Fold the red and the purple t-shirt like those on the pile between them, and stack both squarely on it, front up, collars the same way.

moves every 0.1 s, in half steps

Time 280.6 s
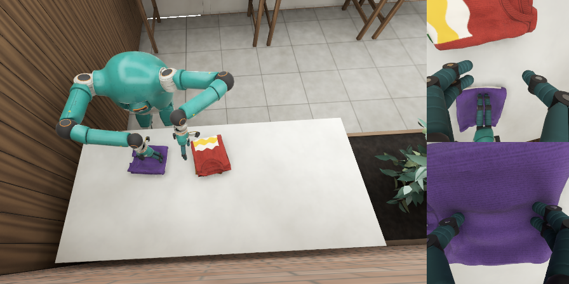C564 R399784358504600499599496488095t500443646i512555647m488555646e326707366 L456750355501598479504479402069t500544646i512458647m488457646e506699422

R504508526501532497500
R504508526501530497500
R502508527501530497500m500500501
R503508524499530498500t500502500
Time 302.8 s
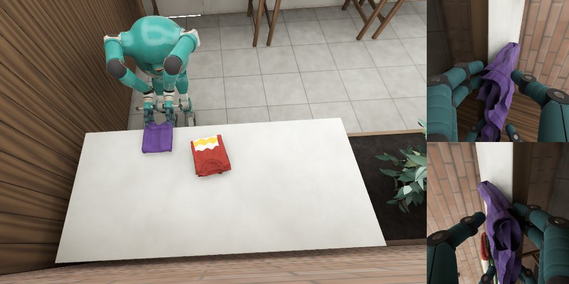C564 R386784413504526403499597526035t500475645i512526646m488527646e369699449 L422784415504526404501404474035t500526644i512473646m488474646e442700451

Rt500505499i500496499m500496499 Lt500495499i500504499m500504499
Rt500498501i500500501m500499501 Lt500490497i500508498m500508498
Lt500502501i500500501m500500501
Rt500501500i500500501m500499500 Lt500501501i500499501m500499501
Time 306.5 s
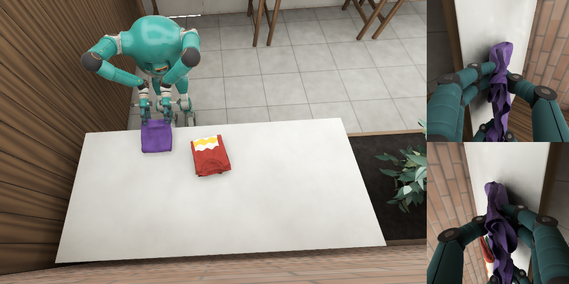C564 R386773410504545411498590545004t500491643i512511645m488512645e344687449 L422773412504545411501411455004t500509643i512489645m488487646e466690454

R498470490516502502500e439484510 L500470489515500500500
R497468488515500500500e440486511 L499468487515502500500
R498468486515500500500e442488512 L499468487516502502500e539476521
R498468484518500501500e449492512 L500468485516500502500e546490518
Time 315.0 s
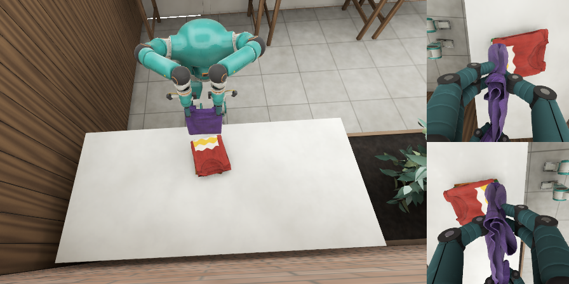C564 R463714388501600495497505600003t500491642i512511645m488512646e415675444 L499714389500600495503495400003t500508643i512488646m488487646e542675449

hold
R501500502 L501500502
R500500504 L500500504 B502500500
R499498507 L500500506 B503500500
R498500505 L500500506 B504500500
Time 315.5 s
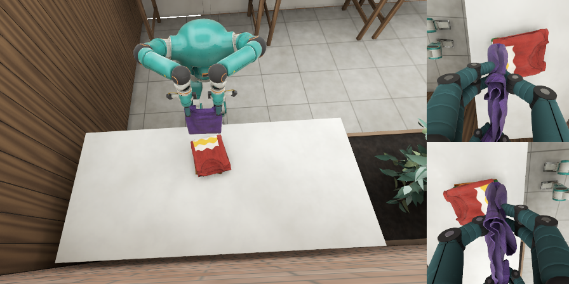C564 R463714388501600495497505600003t500491642i512511645m488512646e414674444 L499714389500600495503495400003t500508643i512488646m488487646e543675449

R499500509 L499500509 B505500500
R501500513 L501498513 B506500500
R499500513 L500500515 B507500500
R498500516 L500500515 B508500500
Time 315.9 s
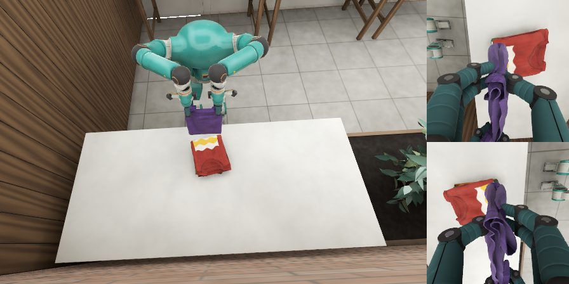C564 R463714388500600495497505600003t500491642i512511645m488512646e412674442 L499714389500600494503494400003t500508643i512488646m488487646e546674448

R499500518 L500500517 B508500500
R499500520 L499500520 B509500500
R500498522 L499500524 B511500500
R498498522500500500500 L499500524 B512500499
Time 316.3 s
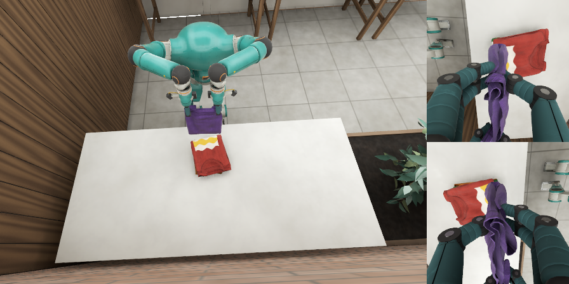C564 R463713388501600494497506600003t500491642i512511645m488512646e409672439 L499714389500600494503494400003t500508643i512488646m488487646e549673445

R498500522 L500500522 B512500499
R497500525e484488513 L500500526e516488513 B513500500
R499500529 L499498530 B513500500
R499500529 L499500530 B514500500
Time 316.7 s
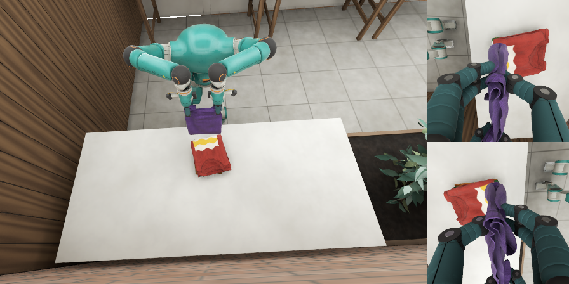C564 R463714388501600495497505600003t500491642i512511645m488512646e405670436 L498714390500600494503494400003t500508643i512488646m488487646e553670442

R499500529500500500500 L499502529 B515500500
R499498530 L499500529 B515500500
R498500531 L500500532 B515500500
R498500533 L501498534 B516500500
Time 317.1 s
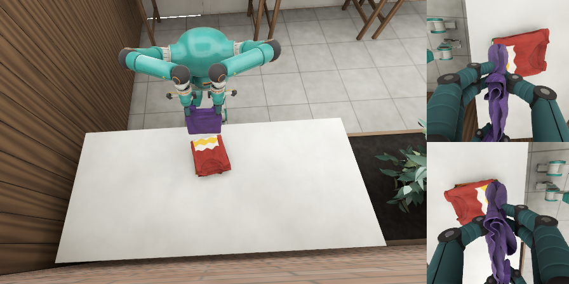C564 R463714388501600494497506600003t500491642i512511645m488512646e402669431 L499714390500600494503494400003t500508643i512488646m488487646e557669438

R498500533 L499498535e515490516 B517500499
R498500533e485488517 L498500533e514488518 B517500499
R498498533 L499500535 B517500500
R497498536 L500500537 B517499500
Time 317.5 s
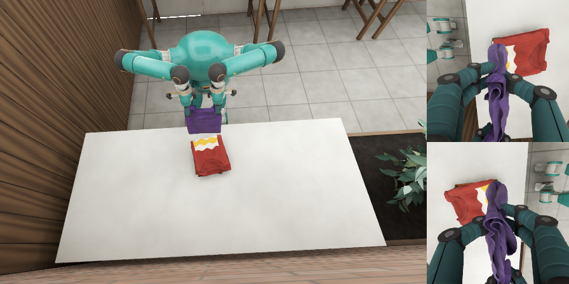C564 R463713388501600494497506600003t500491642i512511645m488512646e399667427 L498713390501600494503494400003t500508643i512488646m488487646e560667433

R499500535 L499500535501500502500 B517499500
R496500534 L498500533 B517500500
R498500533500500500500 L501500534 B517500500
R501500534 L502500536e509490516 B517500499
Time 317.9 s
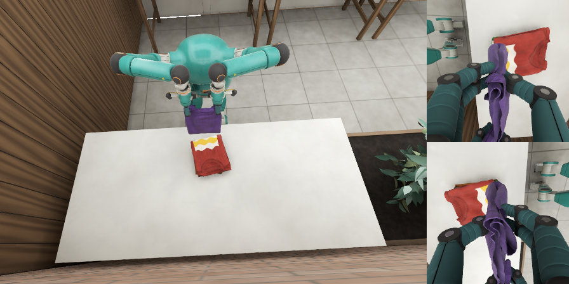C564 R462714389501600494497506600003t500491642i512511645m488512646e395666422 L498714390500600494503494400003t500508643i512488646m488487646e564667428

R499500535e491490515 L499500535 B516500499
R496498534e490490517 L498500533 B516500500
R498498533e490492513 L500500532 B516500500
R499500530 L500500532 B516500500
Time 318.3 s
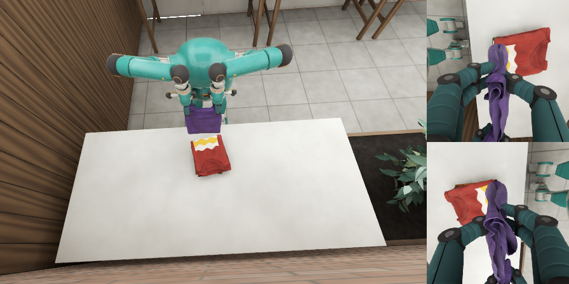C564 R462713389501600494497506600003t500491642i512511645m488512646e393664418 L498714390500600494503494400003t500508643i512488646m488487646e566665424

R499500530 L499498530 B515500500
R498502531 L499500530 B515500500
R497500529 L499500530 B514500500
R498498527 L500500528 B513500500
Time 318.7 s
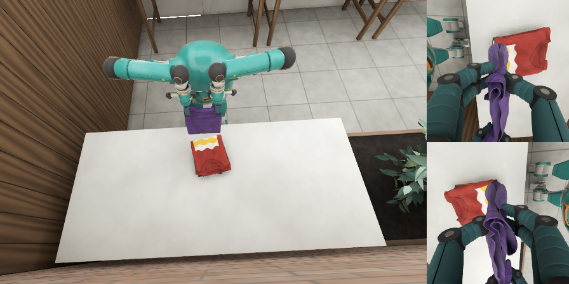C564 R462714389501600495497505600003t500491642i512511645m488512646e392664413 L498714390500600494503494400003t500508643i512488646m488487646e568664420

R500498526 L500500526 B513500500
R500500526e496492512 L500500526 B512500499
R498502522 L500500522 B511500499
R497500520 L500500522e503492512 B510500500
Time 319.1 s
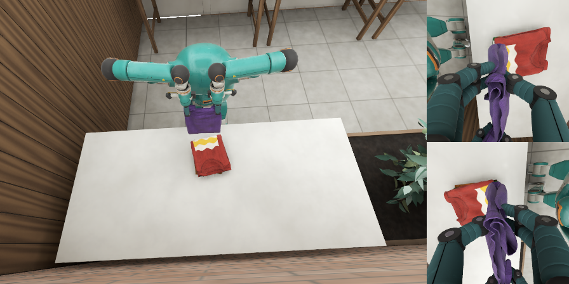C564 R462714389501600495497505600003t500491642i512511645m488512646e391662410 L498714390500600494503494400003t500508643i512488646m488487646e569663416

R499498520 L499500520 B510500500
R499498518 L500500517 B509500500
R500500515 L500500515 B508500500
R499500513 L500500515 B506500500
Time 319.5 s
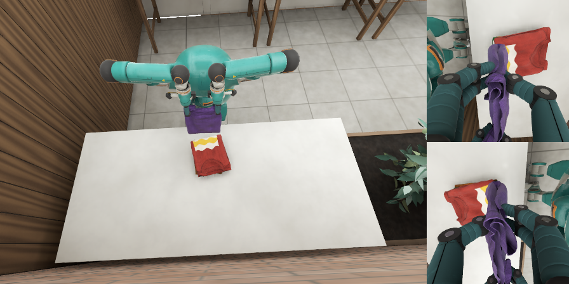C564 R462714389501600495497505600003t500491642i512511645m488512646e390662407 L498714390500600494503494400003t500508643i512488646m488487646e570662414

R499500513 L501500513 B505499500
R500500511 L500500511 B505499500
R499500507 L499500507 B504500500
R500500504 L502500504 B503500500
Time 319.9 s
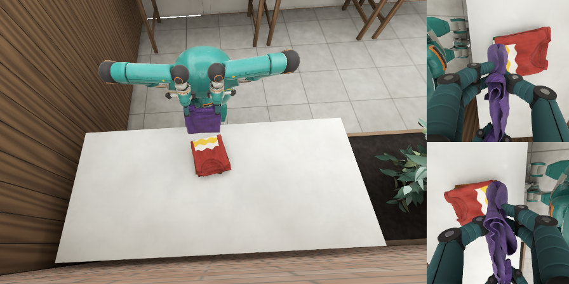C564 R462714389501600495497505600003t500491642i512511645m488512646e390662406 L498714390500600494503494400003t500508643i512488646m488487646e570662412

hold
hold
hold
L500500500
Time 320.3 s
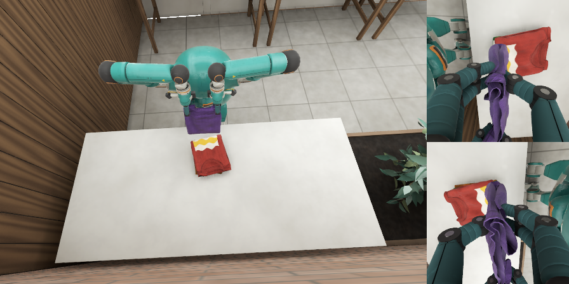C564 R462714389501600495497505600003t500491642i512511645m488512646e389662405 L498714390500600494503494400003t500508643i512488646m488487646e570662412

hold
hold
hold
hold
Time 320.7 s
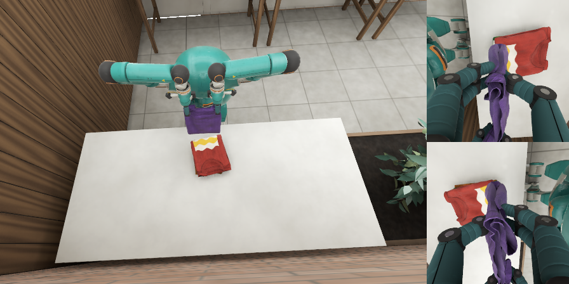C564 R462714389501600495497505600003t500491642i512511645m488512646e389662405 L498714390500600494503494400003t500508643i512488646m488487646e570662412

hold
R501508497504498500500 L502508499504498500500
R502516495507496501500e503516480 L502516499509496501500e502514484
R501518493509494501500e504522473 L503518497509494501500e502520478
